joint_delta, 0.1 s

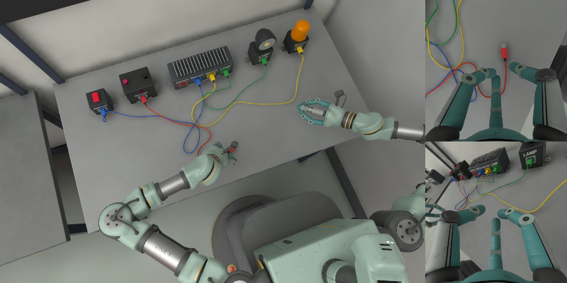R joints 91 77 -119 126 7 -14 -130, 491 -242 140, 68 59 -44, 1 -60 -80, 20, tips 0 -31 147, 10 6 146, -10 5 146. L joints 78 47 -92 130 -142 74 -66, 447 101 86, 32 -38 -87, -70 -71 5, 19, tips 0 35 146, 8 -4 147, -7 -5 147. Torso joints 404. Base. Camera 245 227 1129, 23 -10 -97, -34 -94 2

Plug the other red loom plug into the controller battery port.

R500500500500500500500501i500500500m500500500 L470523488492483406418499t500500500i500500500m501500500 B500500500
